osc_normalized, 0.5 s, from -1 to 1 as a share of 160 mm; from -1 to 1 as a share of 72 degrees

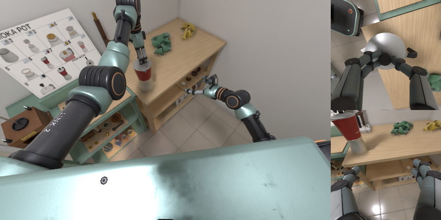R 522 -231 917, 78 44 -45, 49 -87 -1, 118, tips 0 -68 145, 12 67 146, -12 67 146. L 661 51 997, -1 -1 -100, 94 33 -1, 17, tips 0 17 144, 12 -18 146, -12 -16 146. Base. Camera 114 -10 1430, 47 -6 -88, -13 -99 0

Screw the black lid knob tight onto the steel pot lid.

[0.004, 0.000, -0.002, 0.000, 0.000, 0.000, -0.87, 0.000, 0.000, 0.000, 0.000, 0.000, 0.000, 0.000, 0.000, 0.000, 0.017, -0.003, 0.060, 0.001, -0.003, 0.007, 0.96, 0.000, 0.000, 0.000, 0.000, 0.000, 0.000, 0.000, 0.000, 0.000, 0.000, 0.000, 0.000]
